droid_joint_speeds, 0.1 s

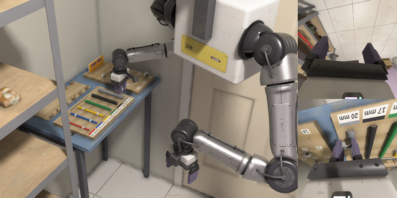R joints -45 12 44 111 36 -82 35, 50 -528 867, -1 0 -100, 94 35 -1, 23. L joints 18 33 -64 124 30 -101 71, 275 110 932, 0 0 -100, 0 100 0, 94. Torso joints 525. Base. Camera 1010 742 1903, -55 -61 -57, -75 66 2

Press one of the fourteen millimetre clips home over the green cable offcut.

[0.44, 0.11, -0.33, 0.04, -0.29, -0.29, 0.36, 1.00, -0.01, 0.00, 0.00, 0.01, 0.00, 0.00, 0.00, 0.00, 0.000, 0.000, 0.000, 0.00]
